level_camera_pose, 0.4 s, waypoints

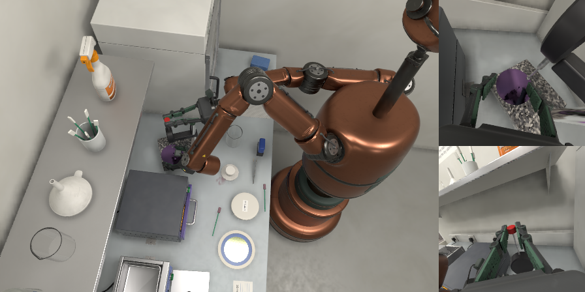R -142 1040 604, -96 7 -27, -27 0 96, 21. L -149 1282 563, -59 69 42, 55 -5 84, 80. Camera 1346, 4 90 43, 100 -4 0
R464760401404507473473500596021 L463821391441569542555495584080

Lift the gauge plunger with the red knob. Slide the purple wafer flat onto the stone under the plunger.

R465760401404507472472500596018 L465821395441569543555495584079
